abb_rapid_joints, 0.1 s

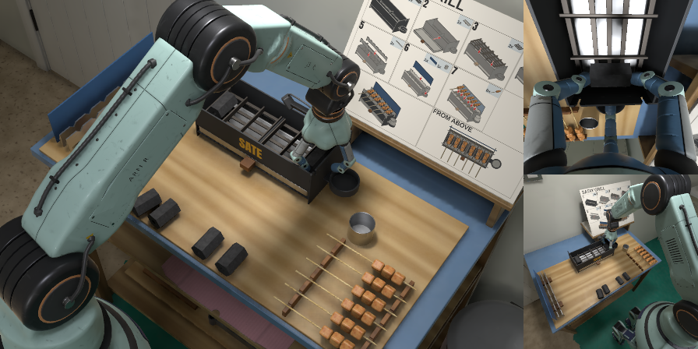R joints 11 44 87 2 40 20, 551 -110 90, 4 0 -100, 84 -54 4, 52, tips 0 -39 146, 33 19 147, -22 12 143. Torso joints 281. Base. Camera -260 -525 1242, 49 34 -80, 58 -82 0
MoveAbsJ [10.9,43.9,86.7,2.5,39.7,19.9], vmax, fine, tool0;
g_MoveTo 52.0;
Set_thumb [0.0,-38.7,146.3];
Set_index [33.1,19.3,146.6];
Set_middle [-21.7,12.3,143.1];
Set_torso [281.5];
Set_base [0.0,0.0,0.0];

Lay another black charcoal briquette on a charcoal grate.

MoveAbsJ [10.9,44.0,86.6,2.4,39.8,20.1], vmax, fine, tool0;
g_MoveTo 57.7;
Set_thumb [0.0,-41.7,146.3];
Set_index [36.2,21.3,146.6];
Set_middle [-25.7,14.3,143.1];
